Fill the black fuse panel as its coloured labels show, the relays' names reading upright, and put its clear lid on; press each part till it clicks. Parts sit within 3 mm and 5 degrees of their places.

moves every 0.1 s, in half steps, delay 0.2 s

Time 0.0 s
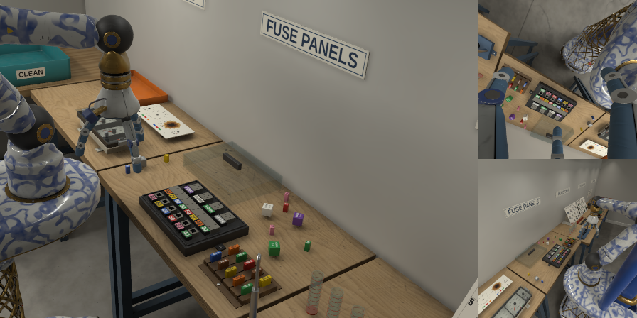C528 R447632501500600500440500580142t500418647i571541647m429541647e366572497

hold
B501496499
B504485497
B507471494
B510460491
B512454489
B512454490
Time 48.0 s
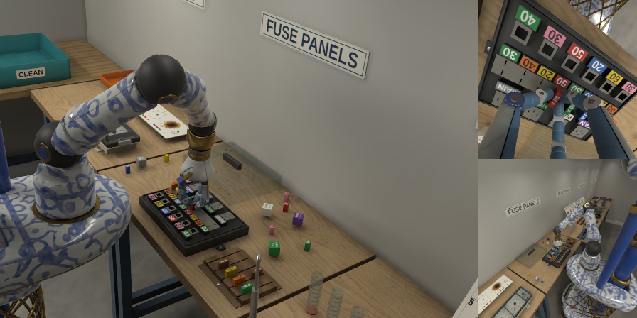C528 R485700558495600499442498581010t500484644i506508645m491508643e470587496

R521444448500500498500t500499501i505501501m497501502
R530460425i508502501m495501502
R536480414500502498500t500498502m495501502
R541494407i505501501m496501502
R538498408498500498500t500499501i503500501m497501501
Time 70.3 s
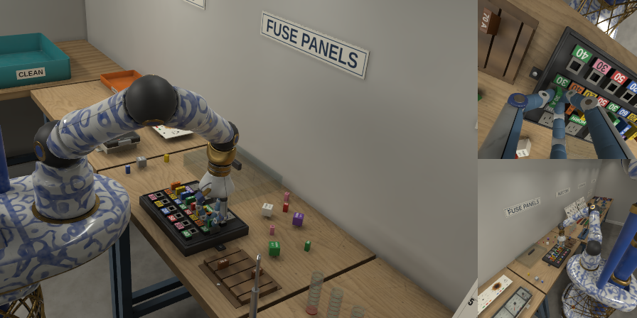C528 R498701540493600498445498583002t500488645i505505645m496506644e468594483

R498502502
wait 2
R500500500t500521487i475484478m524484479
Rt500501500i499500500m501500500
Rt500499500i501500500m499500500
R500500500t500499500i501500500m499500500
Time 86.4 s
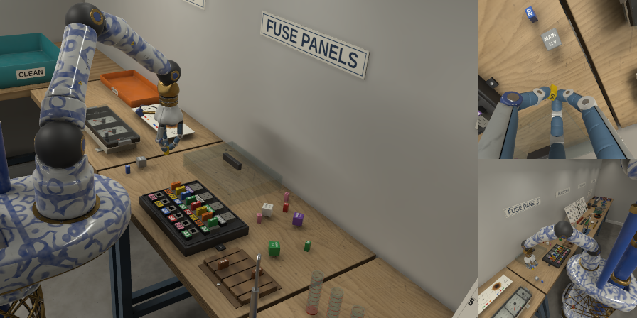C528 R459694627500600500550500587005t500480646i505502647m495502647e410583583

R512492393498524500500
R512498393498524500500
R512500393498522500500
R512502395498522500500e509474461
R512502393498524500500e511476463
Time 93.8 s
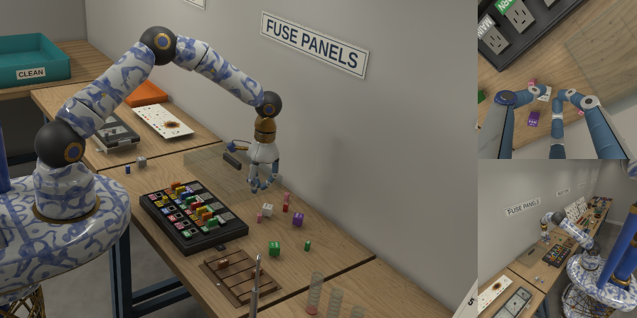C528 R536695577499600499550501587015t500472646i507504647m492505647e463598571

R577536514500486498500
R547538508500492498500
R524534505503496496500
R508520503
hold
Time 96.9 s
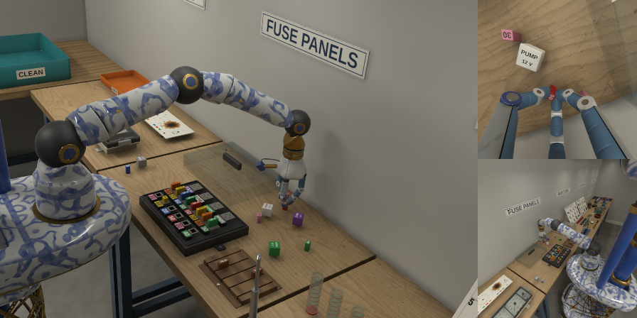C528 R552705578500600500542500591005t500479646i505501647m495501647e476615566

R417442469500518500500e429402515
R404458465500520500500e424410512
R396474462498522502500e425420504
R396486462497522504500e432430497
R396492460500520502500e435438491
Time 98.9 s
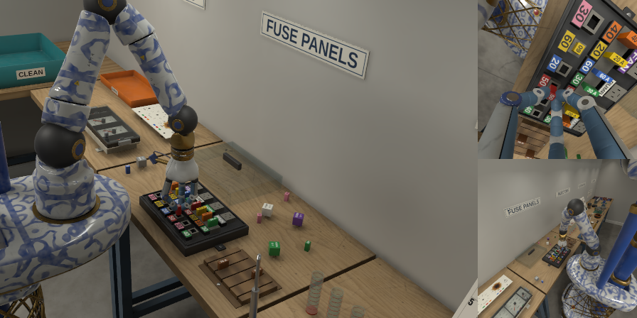C528 R476697550500600499583500556005t500479646i505501647m495501647e431567557

R502504500500502500500
R502510502
R500514502502502500500
R500516500
R500510498
hold
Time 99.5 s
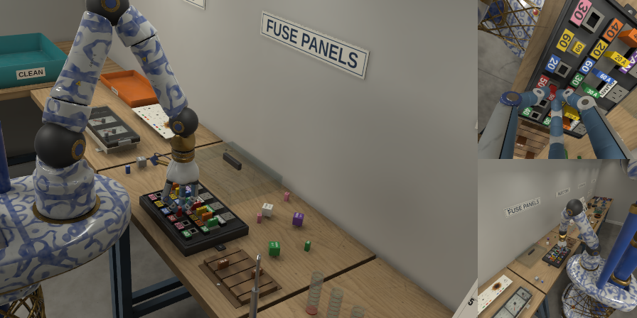C528 R477699550500600500584500555005t500479646i505501647m495501647e433568558

hold
R500506500t500523488i469484473m531484472
R500510500t500528484i464481465m536481464
R500508500t500528483i464481463m537480463
R500506500
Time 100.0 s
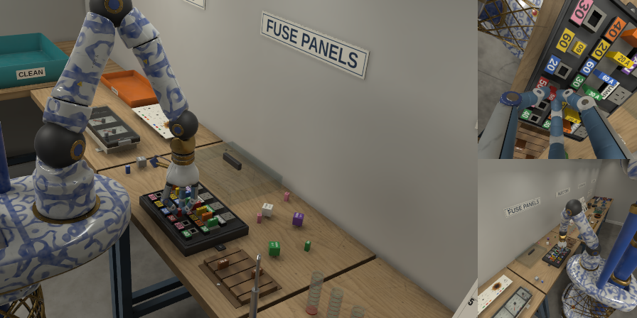C528 R477700550499600500584500554005t500479645i505501647m495501647e435569558

hold
Ri464480463
Rt500510495i477488482m523488482
Rt500488500i502503500m498503500
Rt500484499
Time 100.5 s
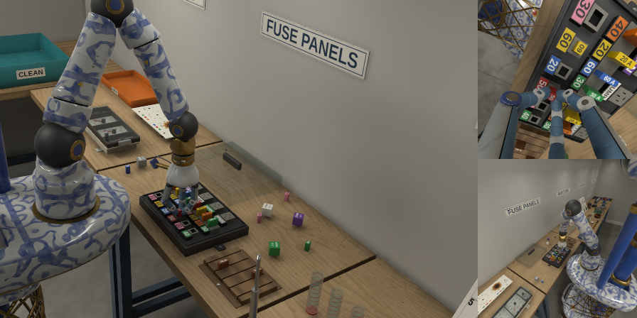C528 R477701550499600500584500554004t500480645i505501647m495501647e435569558

Rt500484499
Rt500496501i500501500
Rt500505502
Rt500508502
hold
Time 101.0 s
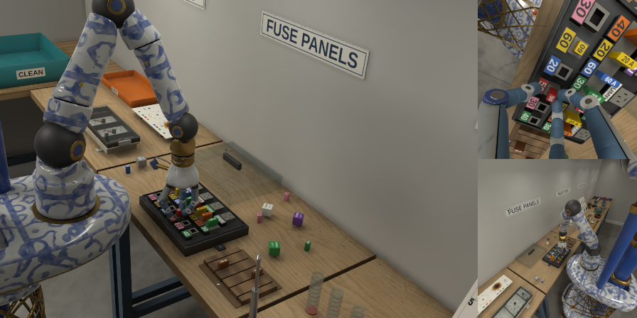C528 R477701550500600500584500554019t500465645i507504647m493504647e435569558

hold
hold
hold
R502488502
R502476502
R498474498
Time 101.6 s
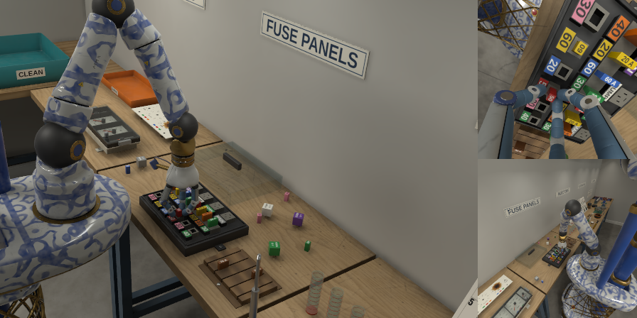C528 R477700550500600500584500555015t500471646i507504647m493504647e434569558

R493480493498498500500
R485490490
R481498487500498502500
R487510490
R497518496
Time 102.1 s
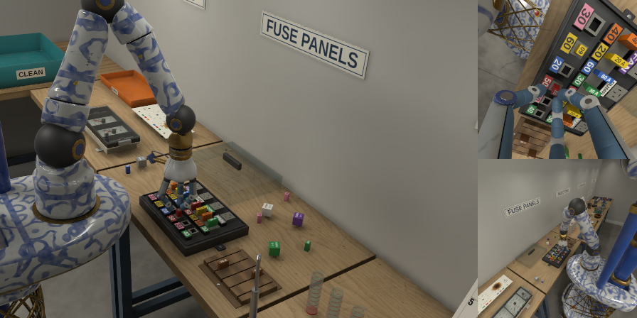C528 R475696549500600500583500555015t500471646i507504647m493504647e430566555

R500520500
R500524500i500501500
R498518500i501503501m499501501
Ri501505503m498503503
Ri501507504m496505504
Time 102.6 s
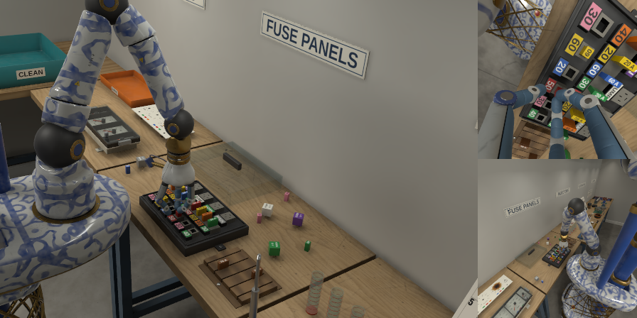C528 R474699548500600500583500556012t500471646i506502645m494503645e433567555

Ri500507504
R498514500i498504501m501503501
R500504500i499504501
R502494502498498502500i500505502m503502501
R509486505500492500500i501503502m501501501
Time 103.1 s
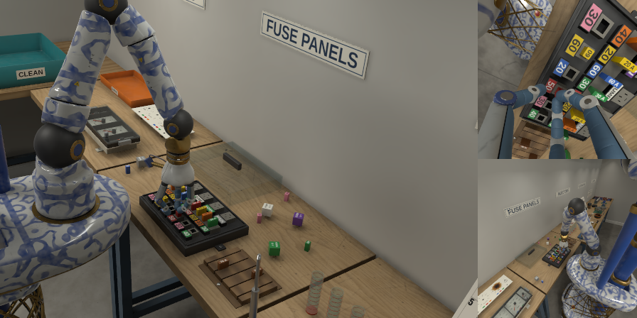C528 R474698548499600500583500556013t500471646i506503646m494504646e432566555

R519482511500486500500i500499500m500499500e491500505
R532484518500476500500i500498499e500506512
R543490528500468500500
R549492529500464500500
R549494529500464500500
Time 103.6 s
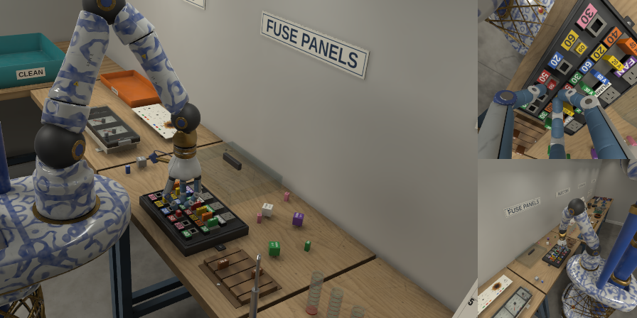C528 R479695551499600500574501567015t500471646i507505647m493505647e431567556

R549496529500462498500
R551498529500462498500
R551498529502462500500
R549498529502464500500
R549498529500464498500
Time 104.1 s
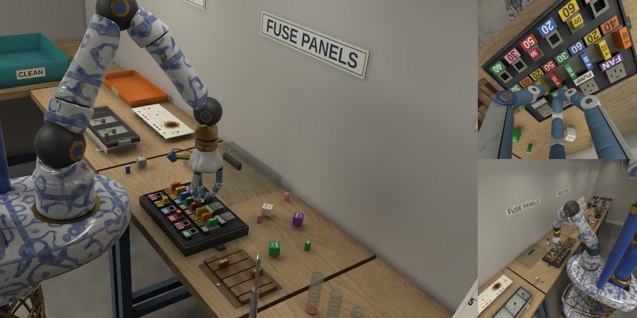C528 R494694560499600500544501590015t500471646i508505647m493504647e439572560

R549498529500464498500
R550500531500464498500e526522514
R548500531502464498500e526522514
R547500528502464498500
R549498527500462500500
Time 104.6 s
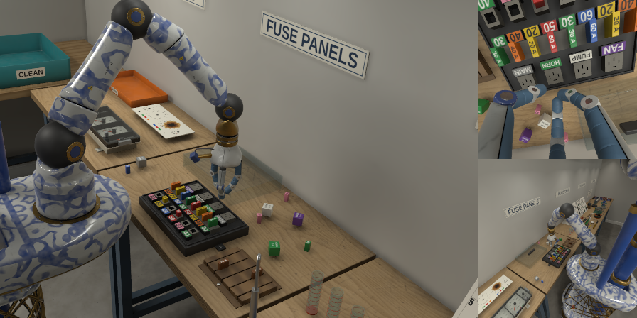C528 R507694568499600500511500599015t500471646i508505647m493504647e446577563

R549500527500462500500
R551500529500464498500
R551500529502464498500
R549500529502464498500
R549502529500464498500
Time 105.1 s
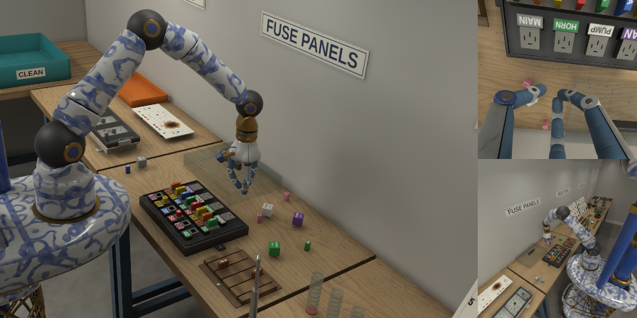C528 R521694576499600500476500597015t500471646i508505647m493504647e455584564

R549502529500464498500
R549504529500462498500
R549504529502464498500
R549506529502464500500
R549510529500464500500e533552506
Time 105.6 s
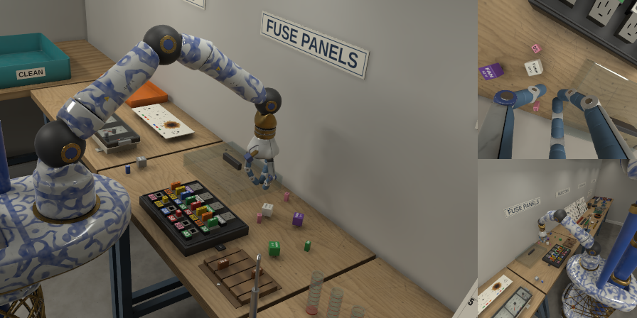C528 R534694584500600500444500583015t500471646i508505647m493504647e465594565

R549512529500462498500
R549516529500464498500
R547522524502466498500
R541530524502468498500
R528534518500478498500
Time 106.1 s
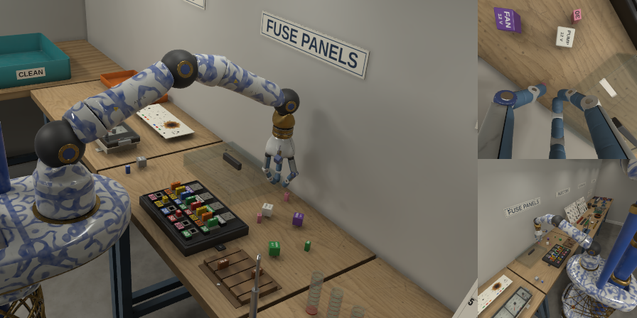C528 R546698591499600499421500562015t500471646i508505647m493504647e473606565

R515534508500488498500
R506520503
hold
hold
hold
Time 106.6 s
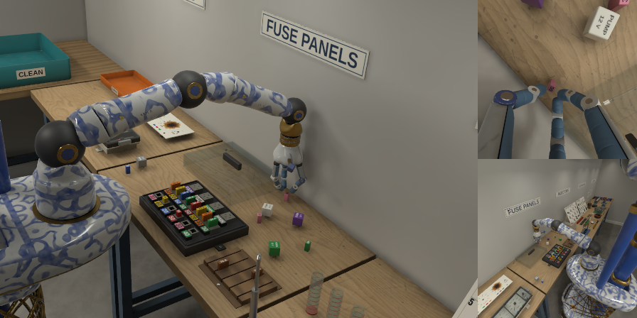C528 R551705594500600500413500550015t500471646i508505647m493504647e479619565

R500510500
R500520498500502500500
R500522498500504500500
R500516498
R500508498500502500500
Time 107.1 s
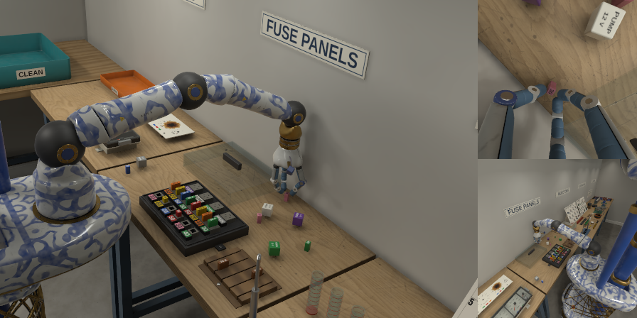C528 R551708594500600500414500551015t500471646i508505647m493504647e479620565

hold
hold
hold
R500500498500498500500t500504501i496497500m504498500
R503500496500494500500
Rt500505500
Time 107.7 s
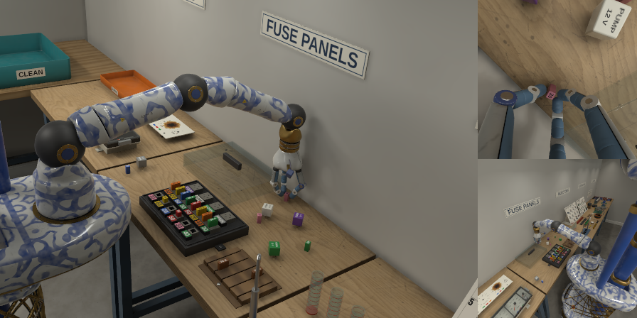C528 R551709593500600500414500551014t500472646i507504647m493504647e479621565

Rt500506500
Rt500506500
Rt500504498i491496495m508496495
Rt500512494i481490488m518490488
Rt500519490i473485479m527485479
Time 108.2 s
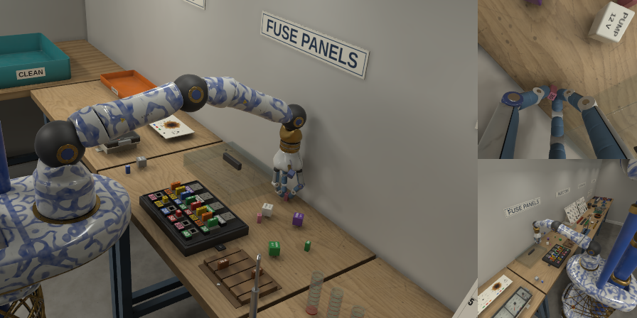C528 R552709593500600500413500550009t500478648i507503648m494504648e480621564

Rt500521489i471484476m529484476
R498496500
R496478497500504500500m528485477
R493456495500508500500
R476440483500524500500
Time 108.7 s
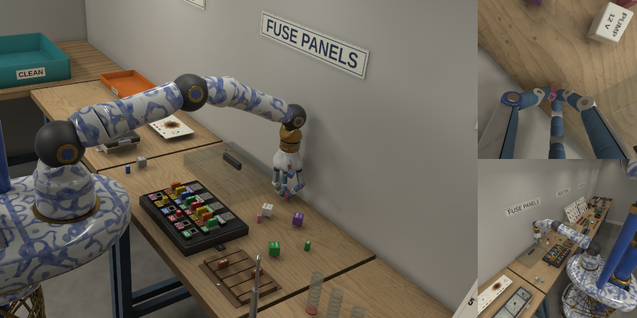C528 R551709593500600500413500550005t500479646i505502647m495502647e479621564

R456434468500540500500
R439444456500550500500e445398501
R432460449500556502500e441410500
R428474448500560502500e444424499
R426484448500560502500e446434497
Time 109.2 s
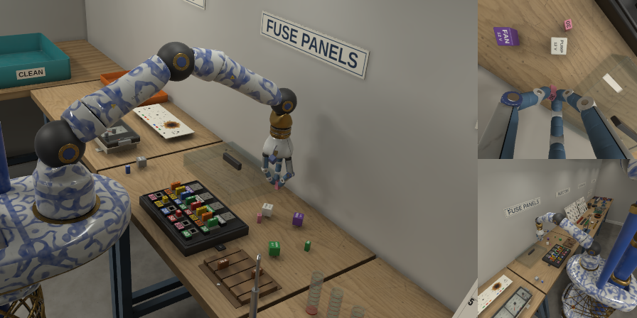C528 R541694585501600500433500575005t500480646i505502647m495502647e471601564

R426490446500560502500e448444495
R426494446500562502500
R428496446497560504500
R426498446497560504500
R428500446500560502500
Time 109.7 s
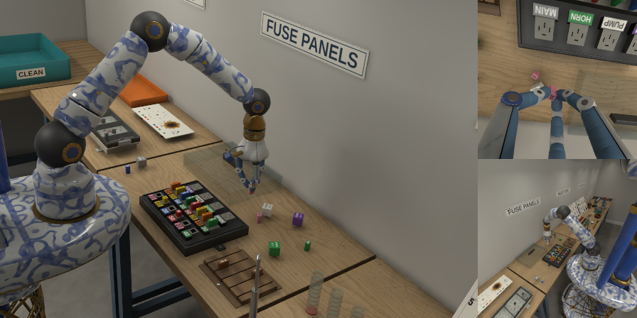C528 R521691571501600501484499599005t500480646i505502647m495502647e456583562

R428500446500560502500
R426500446498562502500e455470492
R426500446498560502500e457474492
R428502448500560502500
R430504446500560502500
